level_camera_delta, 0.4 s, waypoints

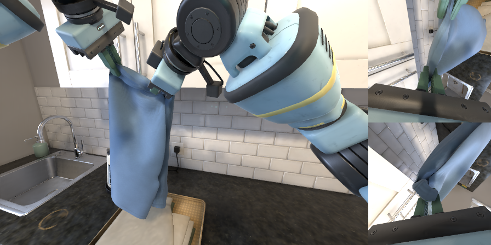R -69 1 351, -50 40 77, -30 75 -59, 9. L -177 -44 380, 3 68 73, -42 68 -61, 7. Base. Head 0 15. Camera 1456, 0 26 97, 100 0 0

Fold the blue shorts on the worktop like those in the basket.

R501499501500500500496 L500499499500500500497 B500500500 E502500
